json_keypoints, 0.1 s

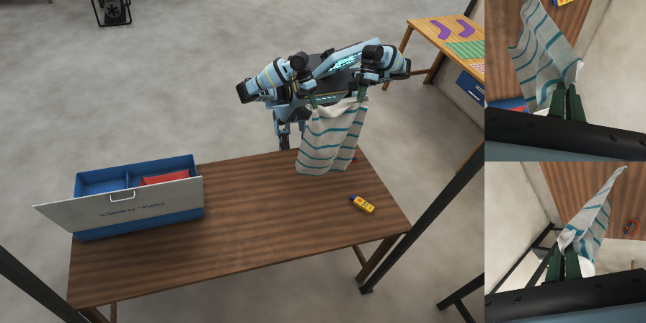R 467 -223 568, 50 29 -82, -86 9 -50, 4. L 472 0 568, 49 -29 -82, 87 9 49, 5. Base. Camera 1491 -842 1488, -63 18 -75, 25 97 3
{"right": {"points": [407.3, -257.7, 665.6, 478.0, -224.1, 573.9, 457.0, -221.9, 561.7]}, "left": {"points": [412.8, 35.1, 666.6, 482.4, 0.9, 574.2, 461.0, -1.2, 562.1]}, "base": [0.0, 0.0, 0.000]}

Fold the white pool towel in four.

{"right": {"points": [406.8, -258.8, 665.5, 475.8, -224.8, 572.9, 458.6, -223.0, 562.9]}, "left": {"points": [412.7, 34.8, 667.6, 481.5, 0.6, 574.7, 461.7, -1.3, 563.6]}, "base": [-5.4, -25.4, 0.000]}
